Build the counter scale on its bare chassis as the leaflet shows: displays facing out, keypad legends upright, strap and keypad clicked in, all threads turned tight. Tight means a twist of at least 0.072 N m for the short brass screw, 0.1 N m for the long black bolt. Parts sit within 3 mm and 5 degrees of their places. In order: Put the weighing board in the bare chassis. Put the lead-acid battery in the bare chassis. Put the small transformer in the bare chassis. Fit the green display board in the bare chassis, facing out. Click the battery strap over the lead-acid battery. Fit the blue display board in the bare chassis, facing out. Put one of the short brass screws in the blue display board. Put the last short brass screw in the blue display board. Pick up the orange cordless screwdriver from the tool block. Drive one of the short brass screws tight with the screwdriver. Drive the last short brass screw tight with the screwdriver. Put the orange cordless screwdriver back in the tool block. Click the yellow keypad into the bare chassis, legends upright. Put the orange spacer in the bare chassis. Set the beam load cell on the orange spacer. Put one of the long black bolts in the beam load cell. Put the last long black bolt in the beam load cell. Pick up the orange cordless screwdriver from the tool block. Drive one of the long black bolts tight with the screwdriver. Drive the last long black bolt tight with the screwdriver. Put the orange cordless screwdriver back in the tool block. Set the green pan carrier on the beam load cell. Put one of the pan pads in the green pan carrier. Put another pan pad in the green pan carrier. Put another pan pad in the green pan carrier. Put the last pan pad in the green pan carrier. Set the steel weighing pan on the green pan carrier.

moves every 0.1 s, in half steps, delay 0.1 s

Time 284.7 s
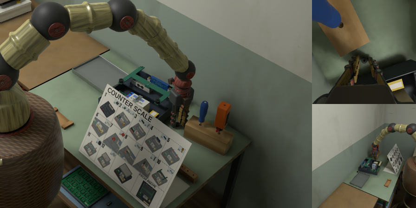C541 R548834608500600500416500445032e484688574

hold
hold
hold
hold
hold
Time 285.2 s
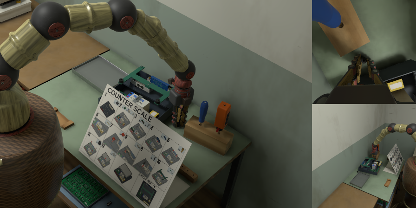C541 R548834608500600500416500445018e484687574

hold
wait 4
R496486498
R497474499
R498452504
R496436512
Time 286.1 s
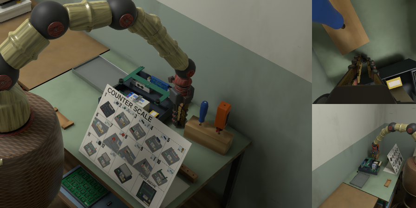C541 R548832608501600500416500445017e483686574

R496418528500498500500
R497410544500496500500
R495406561501494502500
R495412576499494503500
R494424586498492501500
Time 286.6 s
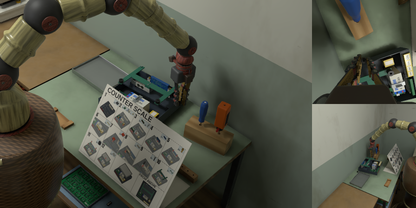C541 R548812617501600500418501443017e478674576

R494440590500492500500
R493462581500492500500
R495482564501494502500
R496500540
R498506520502498499500
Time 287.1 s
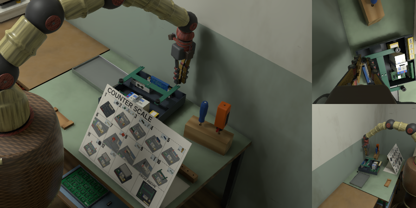C541 R547800640499600499422499437017e475674586

hold
R497496499
hold
hold
R496502500
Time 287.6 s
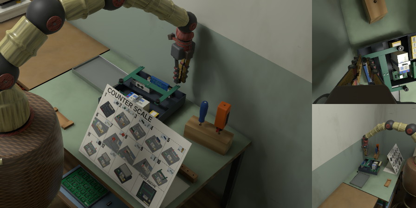C541 R547801641500600499422500437017e475676587

R495508503
R492516502
R492518502
R493518500
R497514499
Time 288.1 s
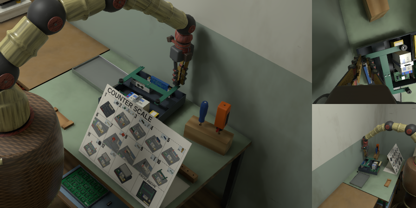C541 R546805642500600499422499437017e475678588

R497510499
R496506498
hold
hold
hold
hold
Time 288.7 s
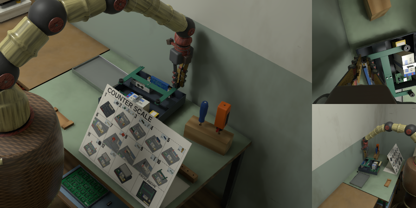C541 R546808642500600499422500437017e475680589

R497498499500500500510
hold
hold
hold
hold
hold
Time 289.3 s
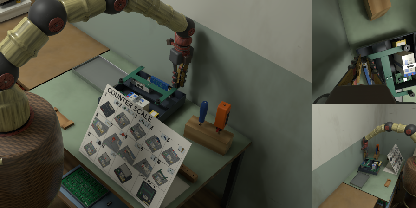C541 R546808643500600499422499437020e475681589

R496494498
R496484498
R496472500
R485454509
R471440522
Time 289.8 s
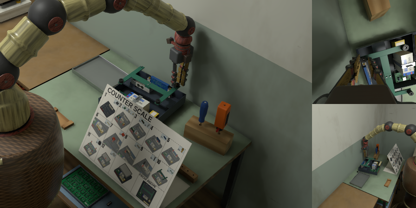C541 R546807642500600499422499437027e475679588

R453434542500498500500
R437438557
R425456569500496500500
R417476576500496500500
R412498579500496500500
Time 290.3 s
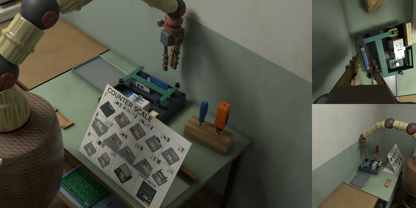C541 R534792655500600500423500436027e466669593

R412512582501496502500
R415528580501496502500
R421540574503496501500
R427556565
R435570558502498499500
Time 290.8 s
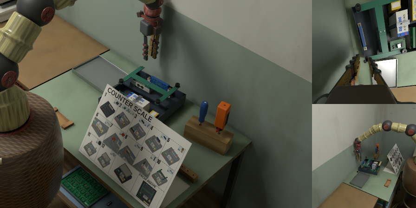C541 R512797676500600499426500433027e456673604

R448580546
R463582532502498499500
R481576514503498501500
R492566502
R501546497
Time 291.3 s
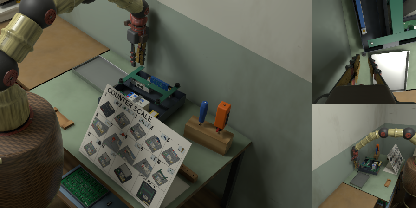C541 R500818687501600499427500432027e452688614

R500530496
R499510498
hold
hold
hold
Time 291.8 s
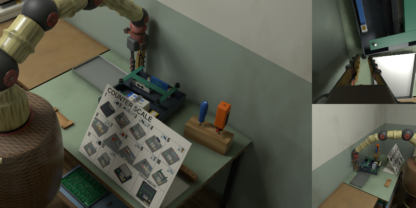C541 R500826687500600500427500431027e453694615

R501504497
R501510497
R502518496
R503522498
R500526496
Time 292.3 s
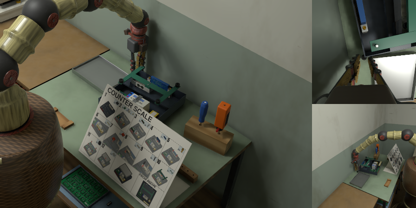C541 R501828687500600500427500432027e453696615

R498522497
R499512498
R499506498
R499500498
hold
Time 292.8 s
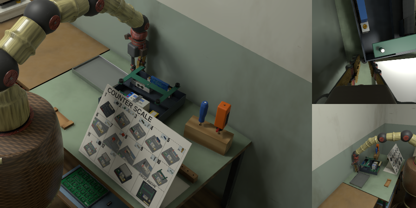C541 R501834687500600500427500432027e454701616

R499496498500500500483
hold
hold
hold
hold
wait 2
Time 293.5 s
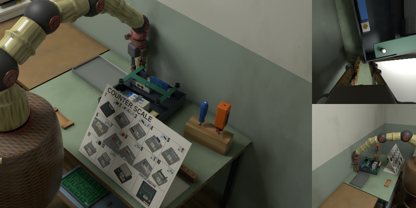C541 R502834687500600500427500432027e454701616

hold
hold
hold
hold
hold
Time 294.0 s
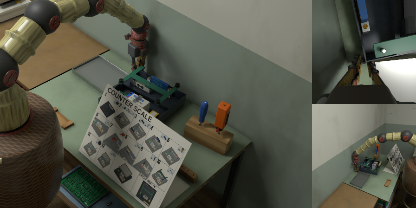C541 R502834687500600500427500432017e454701616

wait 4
R496486498
R496470498
R498446497
R498430497
R498416497500498500500
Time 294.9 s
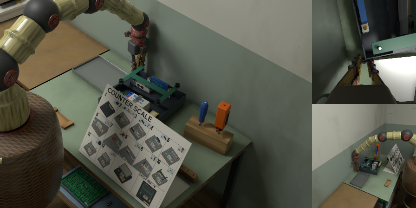C541 R501830687500600500427501432017e454696615

R498414497498494501500
R500422493498482501500
R503434486498466501500
R506450480498448501500
R510460475500434500500
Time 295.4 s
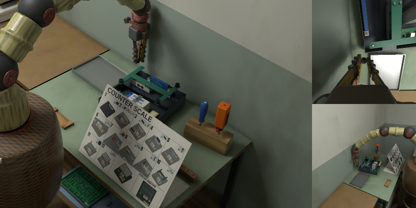C541 R502809686500600500437500422017e452682611

R510466470500426500500
R513466471499422498500
R511466472497422499500
R509470473498422501500
R509472473498424501500
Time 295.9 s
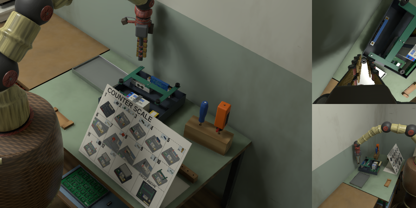C541 R505801679500600500498500400017e453673607

R509476473500428500500
R507492477500442500500
R504508484500458500500
R501518490500476500500
R498518497
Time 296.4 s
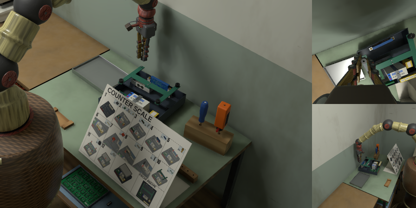C541 R508798673499600500552500415017e454670603

R496510498499498498500
hold
hold
hold
hold
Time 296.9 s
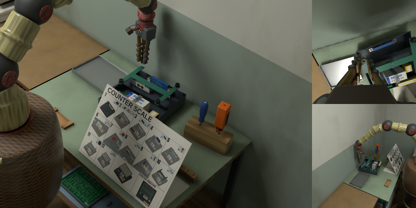C541 R508801673500600499556500417017e454671604

hold
R497502499
R495508496
R494514494501500502500
R491518494
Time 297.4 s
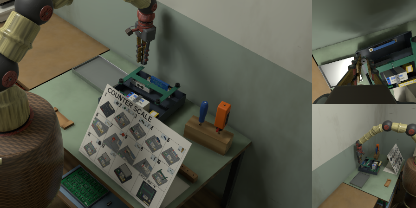C541 R507803673500600499556500417017e454672604

R494518494
R495516496
R497510499
R497506499
hold
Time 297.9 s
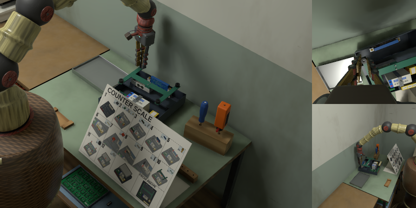C541 R507807672499600500556500417017e455675605

hold
hold
hold
R498498497500500500510
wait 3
R497496499
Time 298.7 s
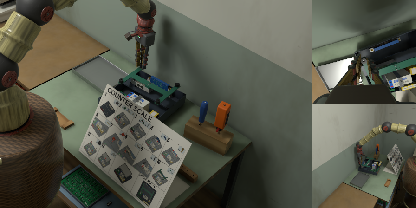C541 R507808672499600500556500417019e455675605

hold
R497490499
R496482498
R489472497499494498485
R479464496497484495500
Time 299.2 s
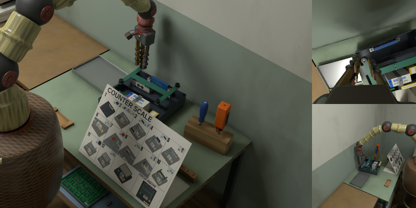C541 R507806672499600500556500417027e455674604

R463466497492470491500
R444472497486456488500
R429488494480444486500
R421500497476438487500
R420510495472434489500
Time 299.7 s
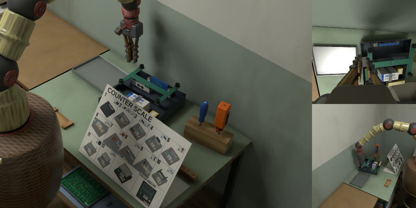C541 R496800672508599492578488439012e445666606

R420518495471434492500
R420522492468436494500
R420524492466436495500
R420528492466438497500
R420530492462440500500
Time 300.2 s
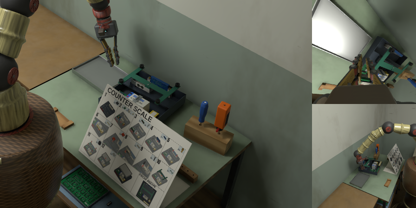C541 R473806670527593474596473505012e429668615

R421534494461440501500
R420542495458440504500
R425546492459446506500
R433546494461452505500
R447538495468464505500
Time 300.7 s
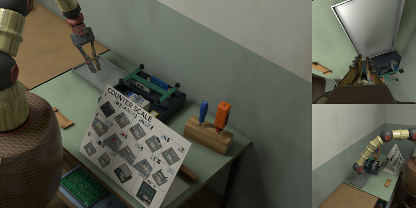C541 R453817670542581460579488560012e413681625

R465526496479476504500
R482510494488486503500
R494502494
hold
hold
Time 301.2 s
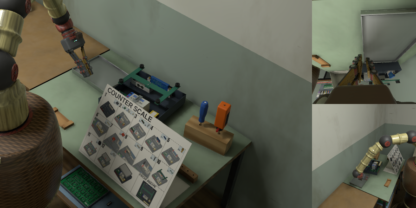C541 R446822669548576456568500574012e405690630

hold
hold
R502498496
hold
hold
hold
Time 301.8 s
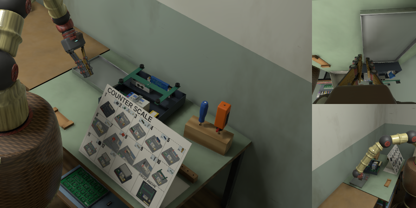C541 R446823669547576456568500573012e406690630

R501502497
R499510498
R499520498
R499524498
R499526498
R499522498
